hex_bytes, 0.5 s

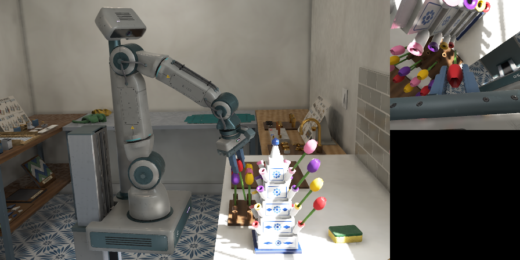R 127 434 1296, 20 96 20, -69 28 -67, 25. Base. Camera 1608, -1 23 97, 100 4 0

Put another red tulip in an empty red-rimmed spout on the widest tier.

AE9C8E6D6A7E82D97CCAB800800800
